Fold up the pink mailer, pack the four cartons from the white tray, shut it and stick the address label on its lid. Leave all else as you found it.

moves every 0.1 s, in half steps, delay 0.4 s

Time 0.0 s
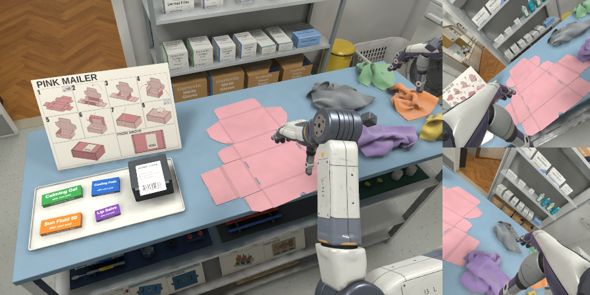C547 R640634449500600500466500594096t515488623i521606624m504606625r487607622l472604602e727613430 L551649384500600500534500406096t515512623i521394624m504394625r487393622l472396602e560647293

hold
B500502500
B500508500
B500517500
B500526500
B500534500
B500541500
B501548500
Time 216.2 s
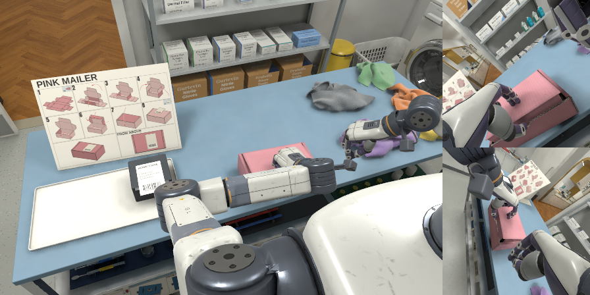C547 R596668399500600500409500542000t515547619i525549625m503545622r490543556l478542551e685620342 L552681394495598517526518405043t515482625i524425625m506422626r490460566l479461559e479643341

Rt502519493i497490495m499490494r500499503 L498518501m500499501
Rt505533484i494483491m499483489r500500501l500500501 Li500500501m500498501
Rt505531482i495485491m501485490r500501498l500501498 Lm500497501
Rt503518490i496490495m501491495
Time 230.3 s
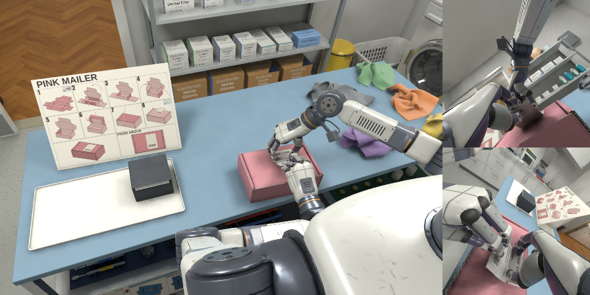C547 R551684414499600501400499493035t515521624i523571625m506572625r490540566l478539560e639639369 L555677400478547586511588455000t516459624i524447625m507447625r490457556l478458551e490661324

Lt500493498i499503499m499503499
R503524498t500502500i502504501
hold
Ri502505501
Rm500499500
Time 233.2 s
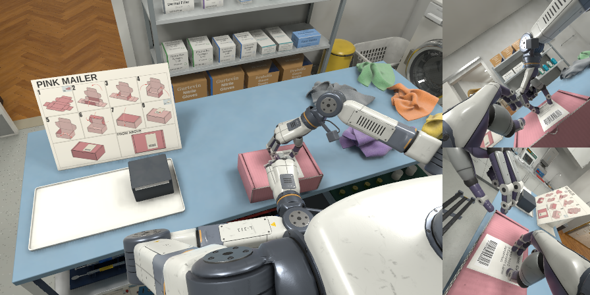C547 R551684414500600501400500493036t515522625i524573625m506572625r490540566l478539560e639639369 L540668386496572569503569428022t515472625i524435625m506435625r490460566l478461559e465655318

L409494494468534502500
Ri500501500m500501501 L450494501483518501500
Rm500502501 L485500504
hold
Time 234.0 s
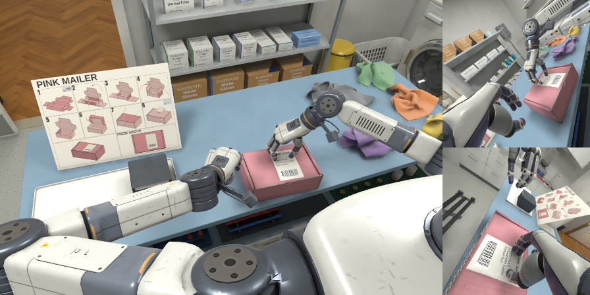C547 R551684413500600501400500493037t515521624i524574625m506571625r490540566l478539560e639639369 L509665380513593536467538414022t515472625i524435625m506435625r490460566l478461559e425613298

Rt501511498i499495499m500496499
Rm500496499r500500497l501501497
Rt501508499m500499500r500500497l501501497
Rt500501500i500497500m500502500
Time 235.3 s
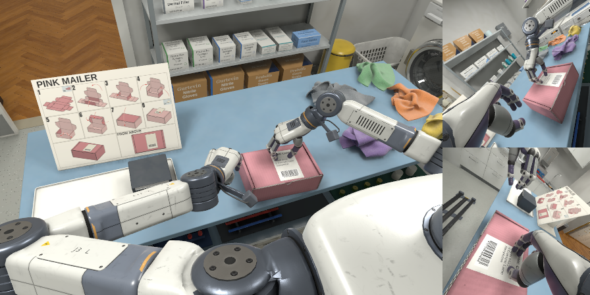C547 R551684414500600500400500492030t515525624i523572625m506570625r490541560l479540555e639639369 L509665381513593535467538413022t515472625i524435625m506435625r490460566l478461559e426613298

R504520499499500498500
R505506496
R505490491i501499500
R512488463
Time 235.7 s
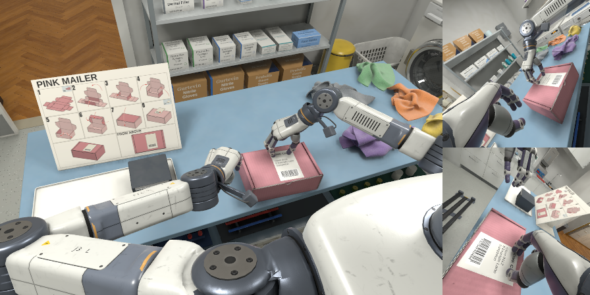C547 R549684417499600501400500492035t516521625i523572626m506571625r490540566l478539559e636638371 L509665380513593535467538413022t515472625i524435625m506435625r490460566l478461559e426613298

R517494434
R515514441
R508526471
R502524499
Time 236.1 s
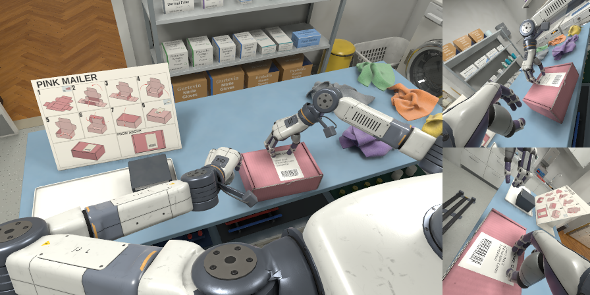C547 R550684416500600500400500492036t515521624i523573626m506572625r490540566l478539559e637638370 L509666381513593535467538413022t515472625i524435625m506435625r490460566l478461559e426613298

R500516503i500501500
R501502502
R503486498m500501501
R506484482i499501500
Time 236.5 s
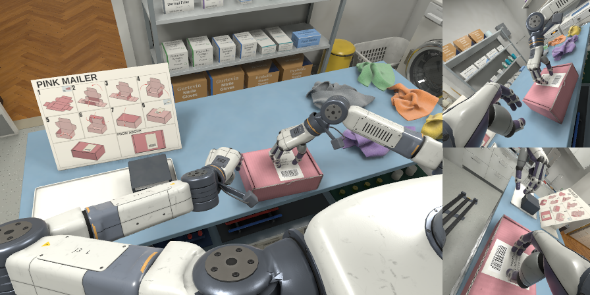C547 R553684407500600501400500492035t515521624i524572625m506572625r490540566l478539559e643640366 L509665380513593536467538413022t515472625i524435625m506435625r490460566l478461559e426613298

R507492467
R508516468
R505528486
R502526499i501500500
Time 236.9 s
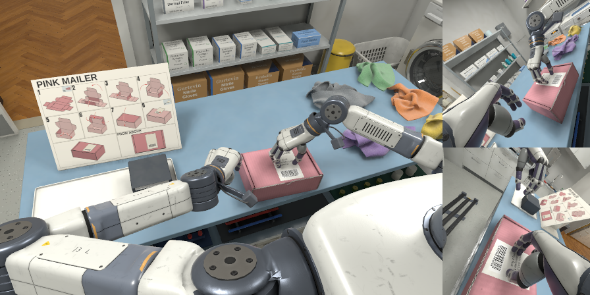C547 R553684406500600500400500492036t515521624i524572625m506572625r490540566l478539559e644640366 L509665381513593535467538413022t515472625i524435625m506435625r490460566l478461559e426613298

R501514502
R501500502
R503484498
R506484482
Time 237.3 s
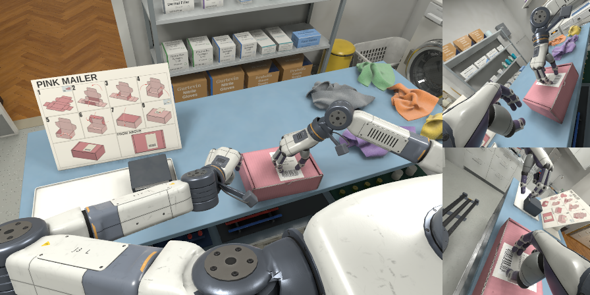C547 R554684401500600500400500492036t515521624i523572625m506572625r490540566l478539559e647641364 L509665380513593535467538413022t515472625i524435625m506435625r490460566l478461559e426613298

R508492468e522494493
R508516471
R503526488
R499524498
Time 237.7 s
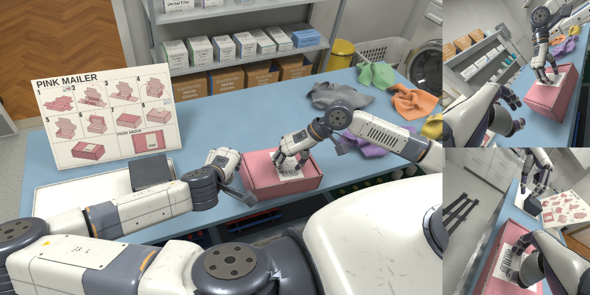C547 R554684401500600500400500492036t515521624i524572625m506572625r490540566l478539559e647641364 L509666381513593535467538413022t515472625i524435625m506435625r490460566l478461559e426613298

R501516502
hold
hold
R506492501t500489500i499512500m500514501 Lt500511500i500489500m500489500
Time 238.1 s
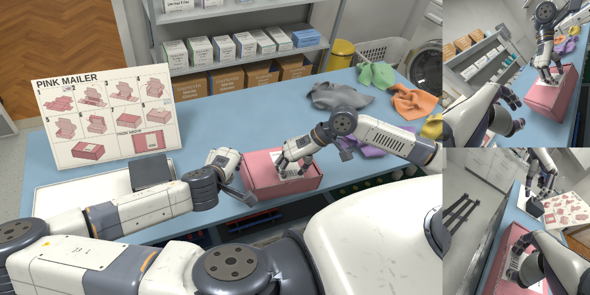C547 R555685396500600500400500492036t515521624i524572625m506572625r490540566l478539559e650641362 L509665380513593535467538413022t515472625i524435625m506435625r490460566l478461559e426613298

R514472499499504498500t500486500i499516500m500518501 Lt500519500i500481500m500481500
R537458502500514500500t500489500i500512500m500515500
R562458502500524500500t500497500i500502500m500503500 Li500491500
R587464501500532500500m500497500
R599466504500536500500i500498500
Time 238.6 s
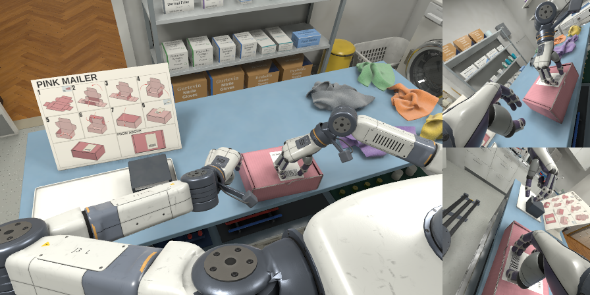C547 R555684396500600500400500492041t515518624i524575625m506574625r490540566l478539559e650641362 L509665380513593535467538413027t515474625i524432625m506432625r490460566l478461559e426613298

R603470506500538500500
R599472507498538501500
R589476504498534501500
R576480504500528500500
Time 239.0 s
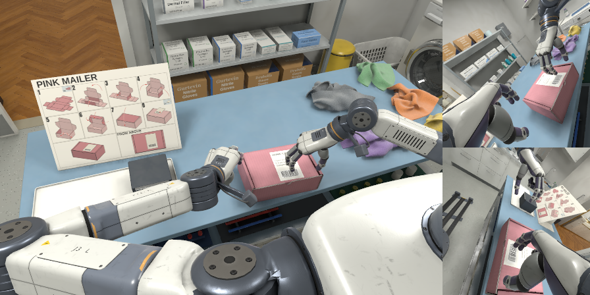C547 R567676397500600500400500507062t515509625i523585625m506586626r490540566l478539559e662636358 L509665381513593535467538413059t515490625i524416625m506416625r490460566l478461559e426613298

R555486503500520500500
R534492501499512498500
R517496502
R508498501500502500500
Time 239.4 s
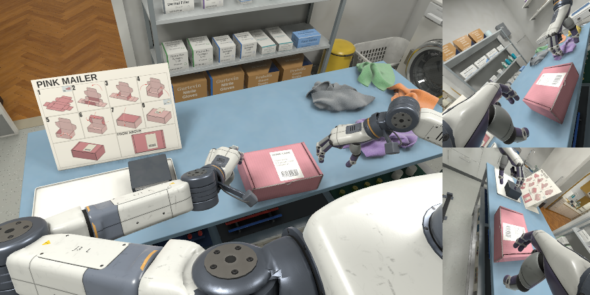C547 R587670398500600500405500532061t515509625i523585625m506585626r490540566l478539559e679626347 L509665381513593535467538413060t515491625i524416625m506416625r490460566l478461559e426613298

R503500500500502500500
hold
hold
hold
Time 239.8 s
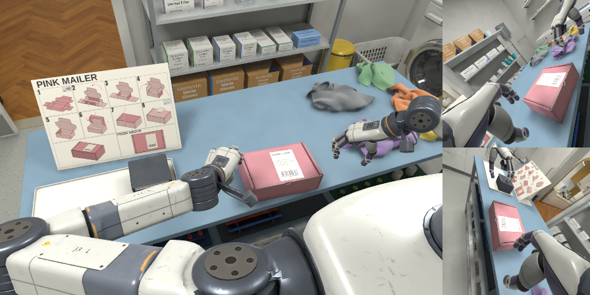C547 R595668398500600500409500542060t515509625i523585625m506585626r490540566l478539559e685621342 L509665381513593535467538413060t515491625i524416625m506416625r490460566l478461559e426613298

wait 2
L500498497
hold
L500498497
hold
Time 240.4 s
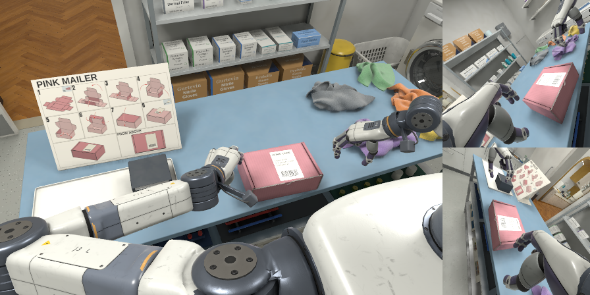C547 R596668398500600500410500543060t515509625i523585625m506585626r490540566l478539559e685620342 L509665381513593535467538413060t515491625i524416625m506416625r490460566l478461559e426613298

hold
hold
hold
hold
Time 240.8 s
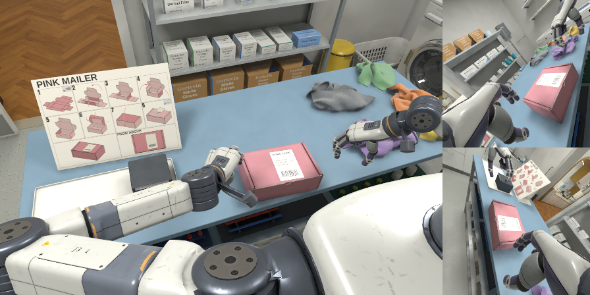C547 R596668398500600500410500543060t515509625i523585625m506585626r490540566l478539559e685620342 L509665380513593535467538413060t515491625i524416625m506416625r490460566l478461559e425613298

hold
hold
hold
hold
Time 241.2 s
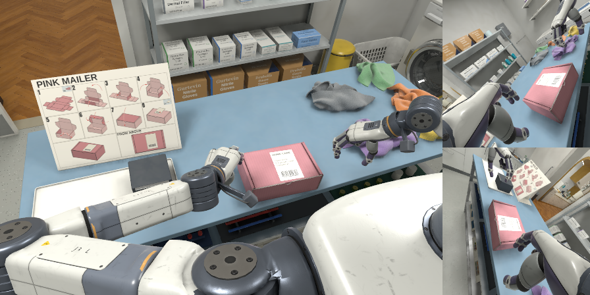C547 R596668398500600500410500543060t515509625i523585625m506585626r490540566l478539559e685620342 L509665380513593535467538413060t515491625i524416625m506416625r490460566l478461559e425613298

hold
hold
hold
hold
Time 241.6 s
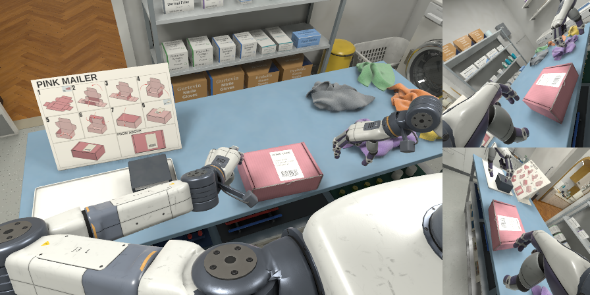C547 R596668398500600500410500543060t515509625i523585625m506585626r490540566l478539559e685620342 L509665380513593535467538413060t515491625i524416625m506416625r490460566l478461559e425613298

done
